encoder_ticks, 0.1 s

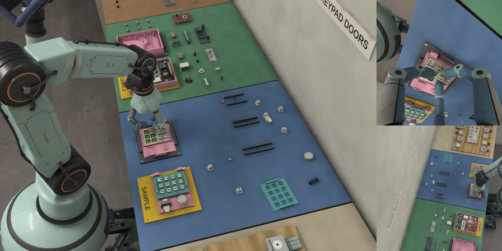R joints -32 -20 132 -9 56 35, 253 128 46, 1 0 -100, 100 1 1, 22, tips 0 -19 133, 17 9 133, -17 10 133. Torso joints 25. Base. Camera 239 -706 936, 10 66 -74, 97 -22 -6
1687,1822,3550,1945,2683,2451,22,0,-19,133,17,9,133,-17,10,133,25,0,0,2048

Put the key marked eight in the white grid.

1726,1817,3535,1957,2698,2404,22,0,-19,133,17,10,133,-17,10,133,25,0,0,2048
